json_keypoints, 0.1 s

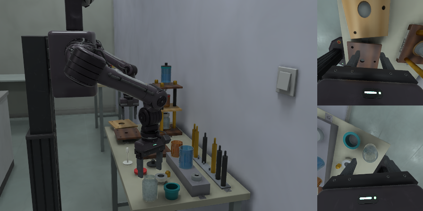R 295 -382 113, 0 0 -100, -86 -50 0, 83. L 342 345 113, 0 0 -100, 100 1 0, 61. Base. Camera 56 -1367 602, 26 94 -23, 97 -26 1
{"right": {"points": [294.7, -381.6, 233.5, 339.2, -356.3, 113.3, 250.1, -408.1, 113.6]}, "left": {"points": [341.9, 345.0, 232.6, 382.1, 345.8, 112.6, 301.5, 344.9, 112.6]}, "base": [0.0, 0.0, 0.000]}

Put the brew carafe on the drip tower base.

{"right": {"points": [294.2, -381.4, 229.9, 338.7, -356.0, 109.8, 249.6, -407.7, 110.1]}, "left": {"points": [341.8, 345.1, 232.7, 382.0, 345.9, 112.6, 301.5, 345.0, 112.7]}, "base": [-0.1, -0.1, 0.000]}
